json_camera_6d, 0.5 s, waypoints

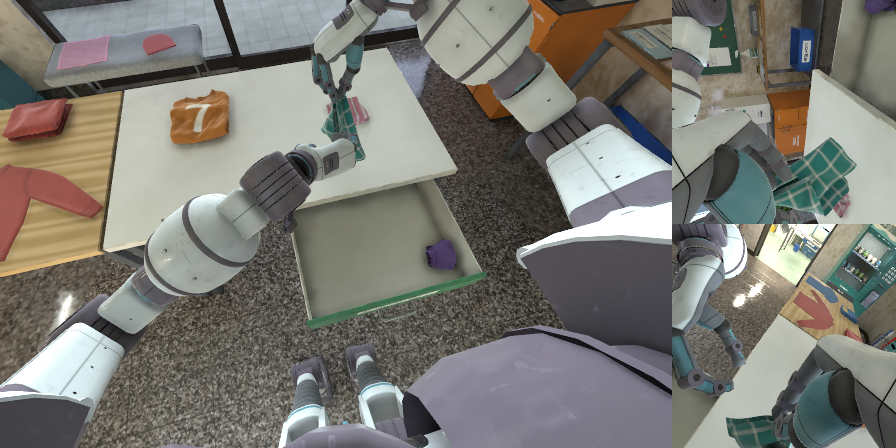R 3 -307 602, 0 43 90, -97 23 -11, 0, tips 22 50 153, 29 66 156, 5 63 154. L -27 -181 610, -22 -52 83, -97 23 -11, 37, tips 21 -29 153, 30 -86 154, 6 -88 154. Base. Head -15 64. Camera 1512, 0 -44 -90
{"right": {"position": [0.003, -0.307, 0.602], "rotation": [0.257, 0.871, -0.419, -0.966, 0.231, -0.112], "gripper": 0.000, "thumb": [0.022, 0.050, 0.153], "index": [0.029, 0.066, 0.156], "middle": [0.005, 0.063, 0.154]}, "left": {"position": [-0.027, -0.181, 0.610], "rotation": [0.133, 0.823, 0.552, -0.967, 0.231, -0.112], "gripper": 0.037, "thumb": [0.021, -0.029, 0.153], "index": [0.030, -0.086, 0.154], "middle": [0.006, -0.088, 0.154]}, "base": [0.000, 0.000, 0.000], "head": [-0.263, 1.116]}

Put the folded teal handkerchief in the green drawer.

{"right": {"position": [0.003, -0.307, 0.602], "rotation": [0.257, 0.871, -0.419, -0.966, 0.231, -0.112], "gripper": 0.000, "thumb": [0.026, 0.081, 0.139], "index": [0.029, 0.041, 0.144], "middle": [0.006, 0.053, 0.149]}, "left": {"position": [0.014, -0.202, 0.629], "rotation": [0.120, 0.794, 0.596, -0.966, 0.232, -0.114], "gripper": 0.036, "thumb": [0.021, -0.030, 0.153], "index": [0.030, -0.087, 0.155], "middle": [0.006, -0.086, 0.155]}, "base": [0.000, 0.000, 0.000], "head": [-0.261, 1.114]}
